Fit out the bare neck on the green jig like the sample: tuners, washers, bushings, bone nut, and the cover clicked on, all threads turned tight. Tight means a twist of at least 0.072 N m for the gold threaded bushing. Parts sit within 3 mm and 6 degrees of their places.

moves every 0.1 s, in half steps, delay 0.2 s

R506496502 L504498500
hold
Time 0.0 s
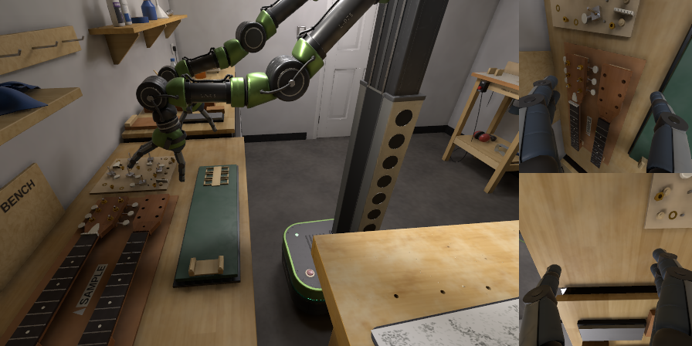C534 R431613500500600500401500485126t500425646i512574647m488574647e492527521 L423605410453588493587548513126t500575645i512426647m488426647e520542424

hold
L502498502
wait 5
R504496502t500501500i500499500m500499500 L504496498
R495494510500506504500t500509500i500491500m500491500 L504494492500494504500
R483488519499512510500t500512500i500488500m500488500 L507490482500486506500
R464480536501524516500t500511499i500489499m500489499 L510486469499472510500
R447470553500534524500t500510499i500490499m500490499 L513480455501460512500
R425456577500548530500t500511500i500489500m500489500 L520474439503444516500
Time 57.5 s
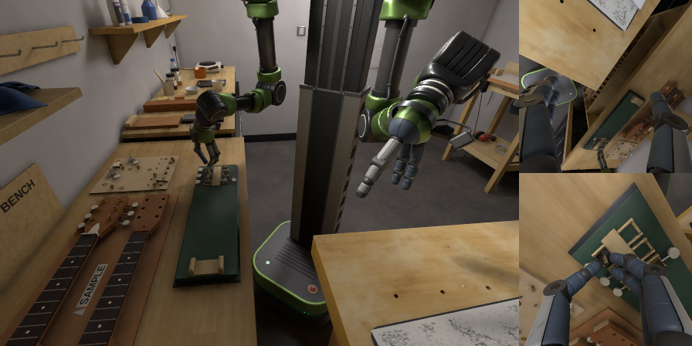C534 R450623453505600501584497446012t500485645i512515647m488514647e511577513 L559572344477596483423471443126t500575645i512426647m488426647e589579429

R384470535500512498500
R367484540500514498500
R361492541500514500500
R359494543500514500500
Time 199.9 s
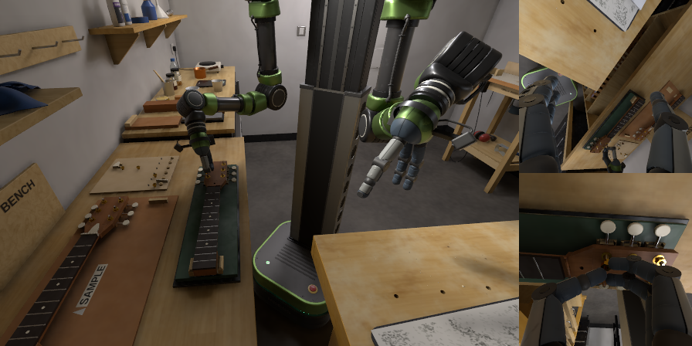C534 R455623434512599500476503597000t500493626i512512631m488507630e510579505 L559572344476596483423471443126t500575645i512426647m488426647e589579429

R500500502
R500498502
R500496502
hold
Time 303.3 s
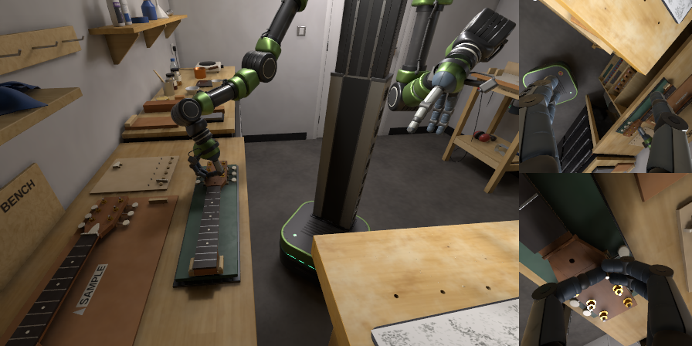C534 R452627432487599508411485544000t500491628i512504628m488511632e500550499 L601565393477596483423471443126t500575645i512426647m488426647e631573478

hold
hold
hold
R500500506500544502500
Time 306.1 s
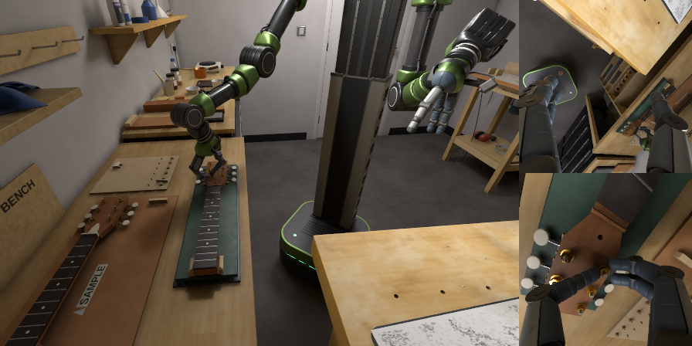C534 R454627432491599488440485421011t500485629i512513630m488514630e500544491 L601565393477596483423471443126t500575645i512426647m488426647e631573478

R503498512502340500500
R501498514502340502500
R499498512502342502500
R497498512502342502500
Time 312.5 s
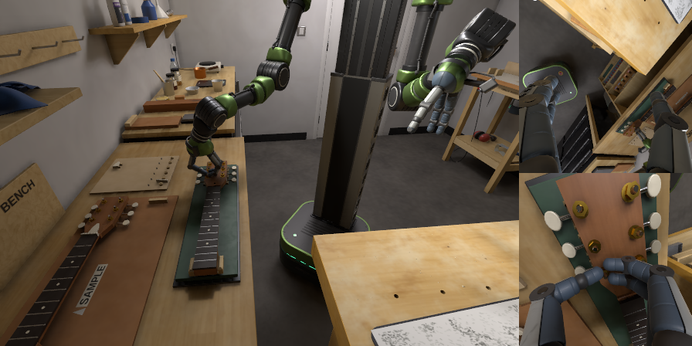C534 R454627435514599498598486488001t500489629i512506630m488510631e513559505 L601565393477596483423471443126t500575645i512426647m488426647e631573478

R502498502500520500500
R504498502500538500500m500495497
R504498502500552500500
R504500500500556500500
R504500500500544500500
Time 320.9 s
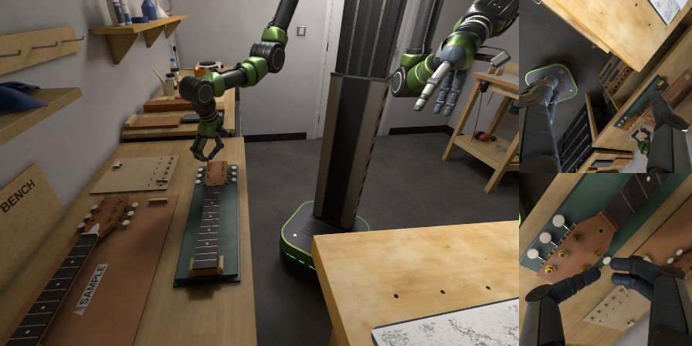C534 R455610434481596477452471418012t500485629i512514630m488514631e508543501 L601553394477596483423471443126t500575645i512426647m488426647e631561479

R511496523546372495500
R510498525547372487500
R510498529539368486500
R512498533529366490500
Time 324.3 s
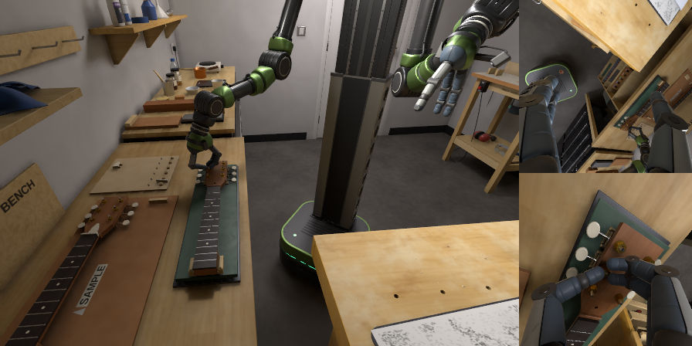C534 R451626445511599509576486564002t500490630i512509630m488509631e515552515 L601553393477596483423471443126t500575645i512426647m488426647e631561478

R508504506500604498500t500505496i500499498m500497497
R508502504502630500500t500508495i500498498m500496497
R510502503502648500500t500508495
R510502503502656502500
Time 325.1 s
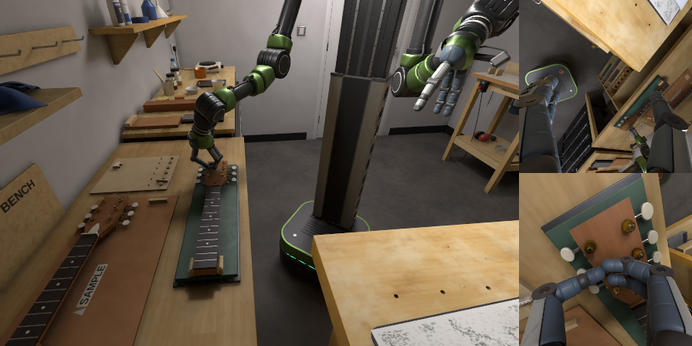C534 R453626445513599492587485453000t500491629i512504628m488508630e512547507 L601553394477596483423471443126t500575645i512426647m488426647e631561478

R508500495504658498500
R506500494504658498500t500505498i500499500
R504500492502658498500m500499500
R503500490502658498500
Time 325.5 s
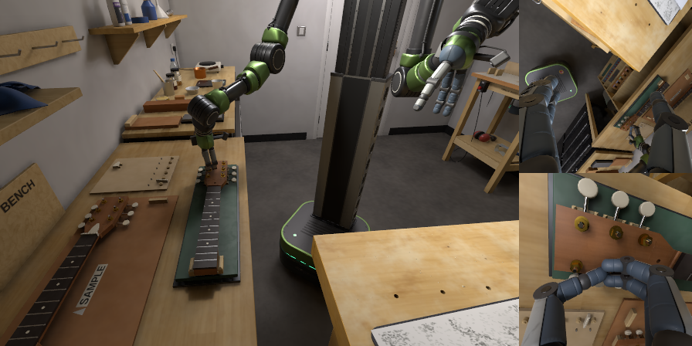C534 R453627444503599485521485403000t500493627i512504628m488504628e505540499 L601553394477596483423471443126t500575645i512426647m488426647e631561478

R501500490502658498500
R499500490502658498500
R495500492500660498500
R495500492500660498500
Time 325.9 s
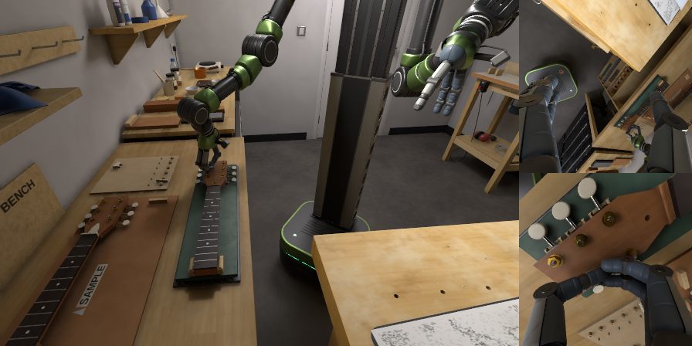C534 R453627443491599488441485421000t500493628i512504628m488504628e498534496 L601553394477596483423471443126t500575645i512426647m488426647e631561478

R492500494500660498500
R492500496500658498500m500499500
R490500497498658498500
R490500501498658500500
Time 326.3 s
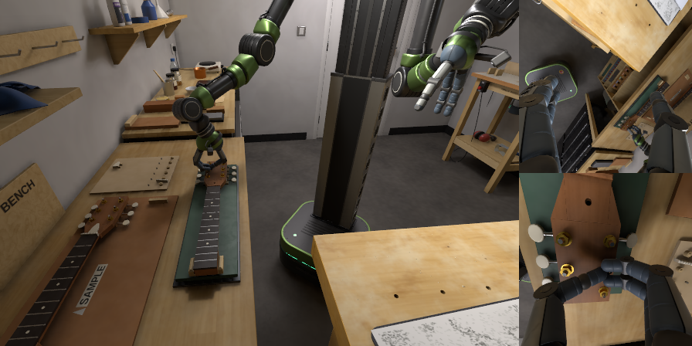C534 R453627442486599500401486493000t500493628i512504628m488504628e498537500 L601553394477596483423471443126t500575645i512426647m488426647e631561478

R492500505498660500500t500505498
R492500507498660500500
R493500510498658500500
R495500510498652500500i500498499m500499500
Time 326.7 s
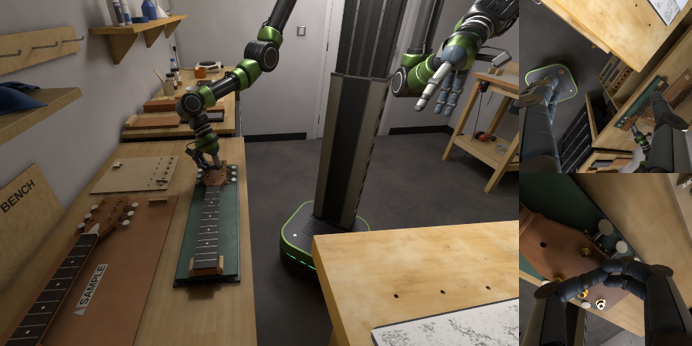C534 R452627442489599510423485562000t500494628i512504628m488503627e502543506 L601553393477596483423471443126t500575645i512426647m488426647e631561478

R497502510498632500500
R499502510496606502500
R499502510498568502500t500502498i500501500m500502501
R501500508498530502500t500495500i500507501m500507502
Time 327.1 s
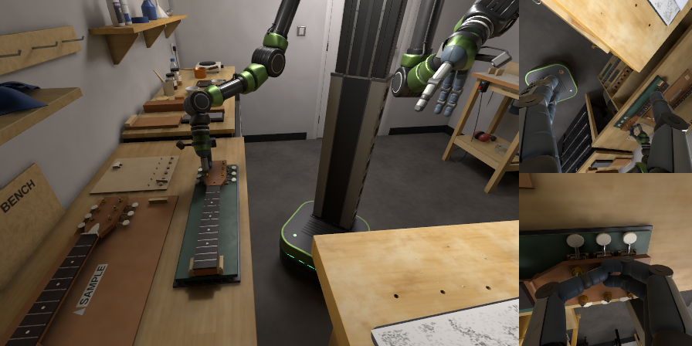C534 R451627443500599515493485599000t500494628i512504628m488503628e509549512 L601553393477596483423471443126t500575645i512426647m488426647e631561478

R502500506500482500500t500491502i500510502m500511503
R500498504500440500500t500491502m500511503
R500498498500398500500t500493502m500508502
R502498494498370500500t500497501m500503501
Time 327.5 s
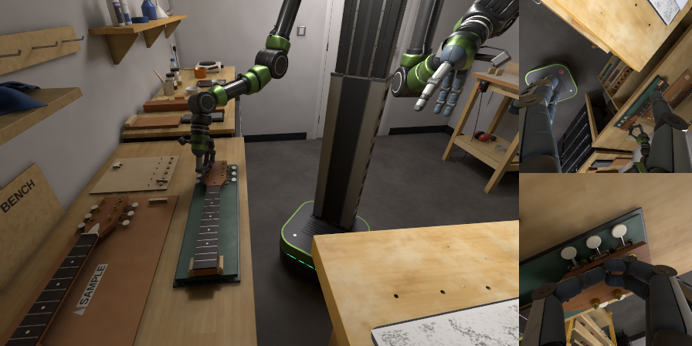C534 R451627444503599514518486597001t500490628i512509629m488508629e511550514 L601553393477596483423471443126t500575645i512426647m488426647e631561479

R503498490498352500500t500499500
R504498492498344500500t500501500m500499500
R506496494498342498500
R510496497498342498500
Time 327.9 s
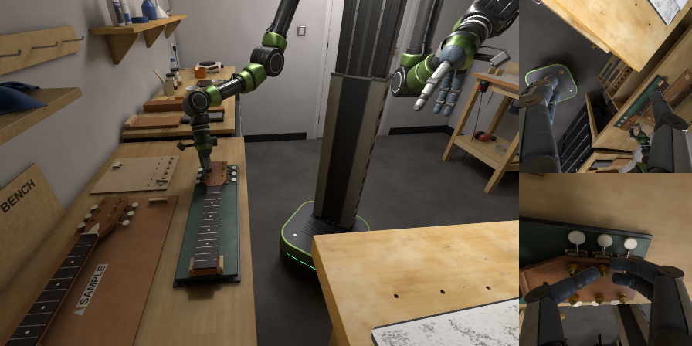C534 R451627443493599513449485585013t500484630i512514630m488515631e504545509 L601553393477596483423471443126t500575645i512426647m488426647e631561478

R510496497498342498500
R512496499498342498500
R512496501500342498500
R512496503500342498500
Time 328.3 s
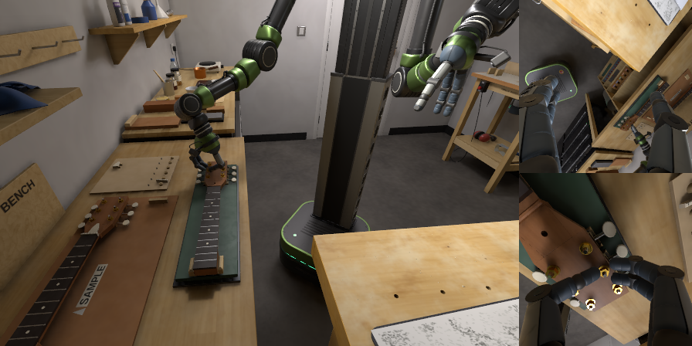C534 R451627442486599504405485527012t500485630i512514630m488514631e500540503 L601553393477596483423471443126t500575645i512426647m488426647e631561478

R512496505502342498500
R512498507502342498500
R509498511502342498500
R507498512500342500500
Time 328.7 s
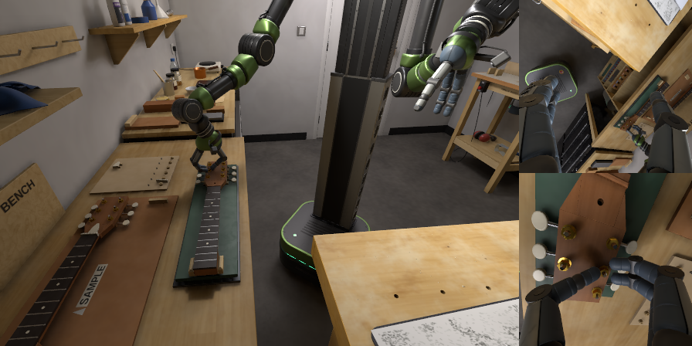C534 R453627442489599490424485436012t500485630i512514630m488514631e498535496 L601553393477596483423471443126t500575645i512426647m488426647e631561479

R505498512500342500500
R503496512500342500500
R501498512502342502500
R497498512502342502500
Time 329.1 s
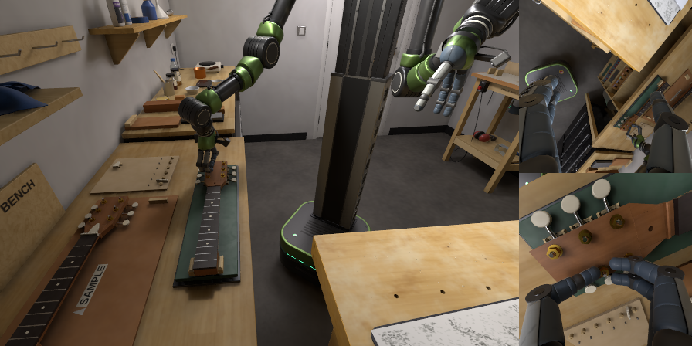C534 R454627443500599485499485401012t500485630i512514630m488514631e505540499 L601553393477596483423471443126t500575645i512426647m488426647e631561479

R495498512502342502500
R495498510500340502500
R494498508500340502500
R494498508500342502500
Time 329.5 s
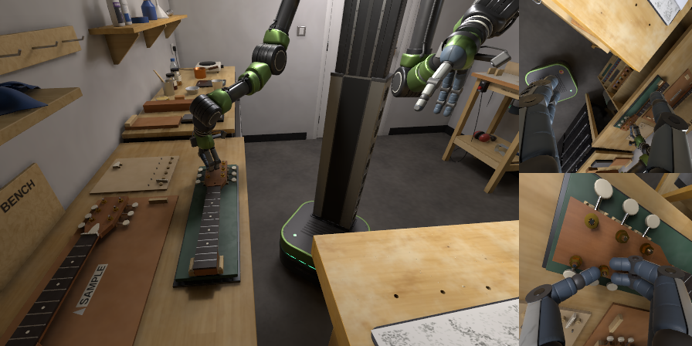C534 R454627444511599489567485427012t500485630i512514630m488514631e510545504 L601553393477596483423471443126t500575645i512426647m488426647e631561478

R492498503500346502500
R492498503498352504500
R490500501498374504500
R492500499498400504500t500505500i500496500m500495500
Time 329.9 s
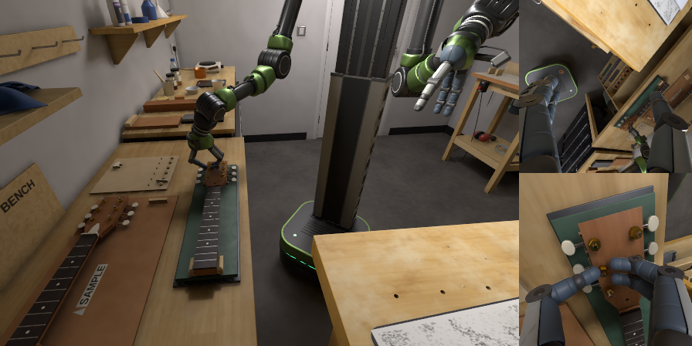C534 R453627445516599503598484514012t500485630i512514630m488514631e515551513 L601553394477596483423471443126t500575645i512426647m488426647e631561478

R494500500498438502500i500495500
Rt500506500i500495500m500495500
R500500502t500506500i500495500m500494500
R502500504500504500500t500500499i500495500m500499499
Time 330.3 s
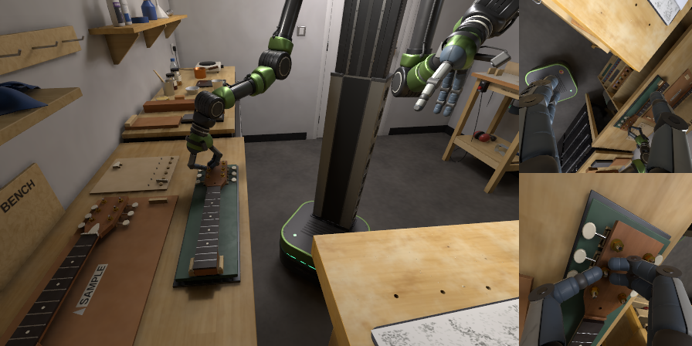C534 R452627445511599509579486560005t500488630i512511631m488511631e515552515 L601553393477596483423471443126t500575645i512426647m488426647e631561478

R504500504500532500500t500502498i500500499m500497497
R506502506500566500500t500504497i500499499m500495496
R508500504500604500500t500505497i500499498m500495497
R508500504500630500500
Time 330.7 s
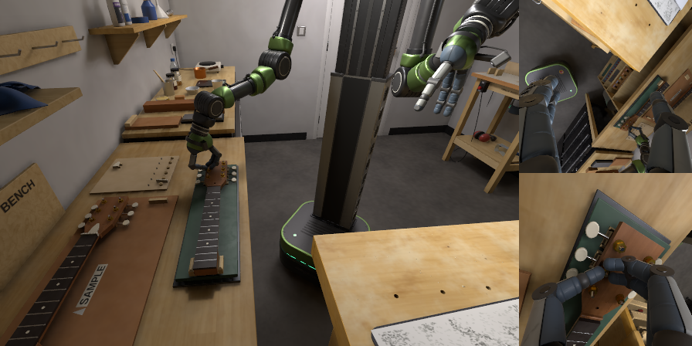C534 R452627445512599508581486557001t500490629i512506630m488510632e515552515 L601553393477596483423471443126t500575645i512426647m488426647e631561478

R508500502502646500500t500506497m500494497
R508500502502654502500m500493496
R508500501502658502500t500506497i500499500
R508500499502658502500
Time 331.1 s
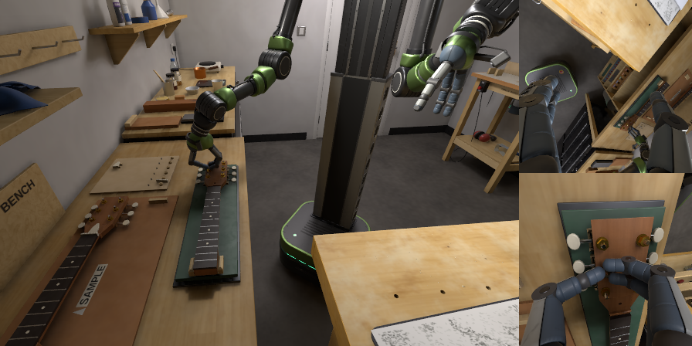C534 R453627445515599500599485504000t500491629i512505629m488511632e514551512 L601553393477596483423471443126t500575645i512426647m488426647e631561478

R506500496502658500500
R506500496504650500500
R504498498504610500500
R504498500504564500500
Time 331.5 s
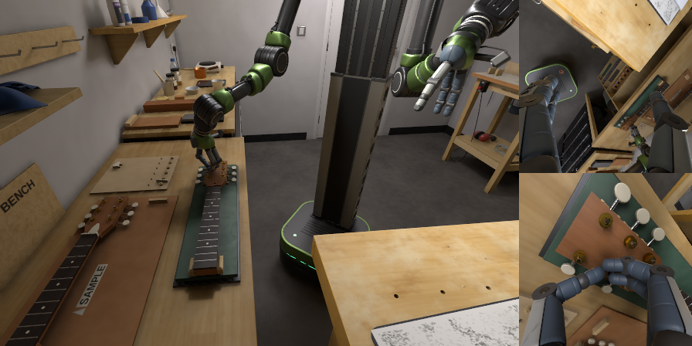C534 R454627444510599488567485428000t500491629i512505629m488511632e510546505 L601553394477596483423471443126t500575645i512426647m488426647e631561478

hold
hold
Ri500499499m500491495
hold
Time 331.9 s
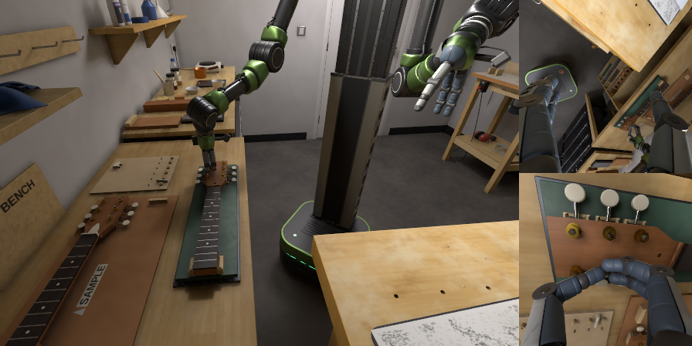C534 R454627444503599487527486405000t500491629i512505629m488511632e506541500 L601553393477596483423471443126t500575645i512426647m488426647e631561478

R502498500498526498500
R502500496498572500500
R502500494498614500500
R500500494500642500500
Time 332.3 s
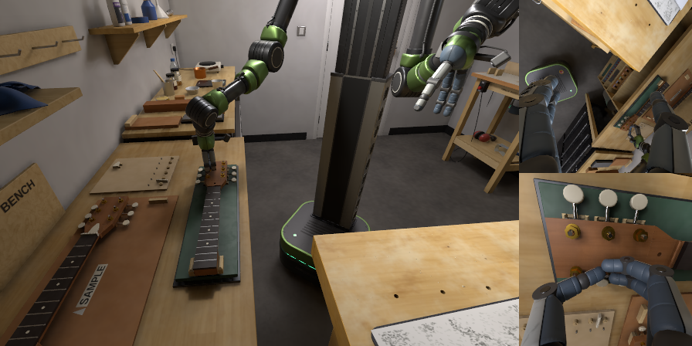C534 R454627444503599487524486404000t500491629i512504628m488511632e506541499 L601553393477596483423471443126t500575645i512426647m488426647e631561478

R498498494502652498500
R496498494502656498500
R494498496500658498500
R494500498500658498500
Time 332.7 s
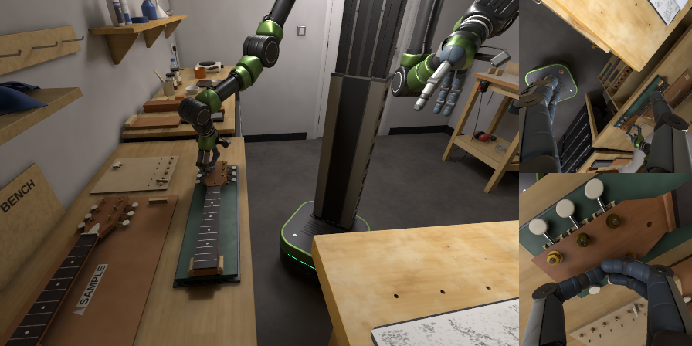C534 R454627443492599488449485415000t500491629i512504628m488511632e499534495 L601553394477596483423471443126t500575645i512426647m488426647e631561478

R492500499500658498500
R492500499498658498500
R492500501498658498500
R492500503498658500500
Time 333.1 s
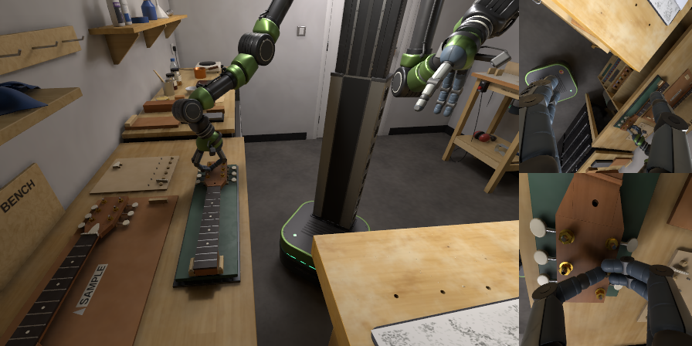C534 R453627442486599496405486472000t500491629i512504628m488511632e497535498 L601553393477596483423471443126t500575645i512426647m488426647e631561478

R494500506498658500500
R494500508498660500500
R495500510498658500500
R497500510498656500500
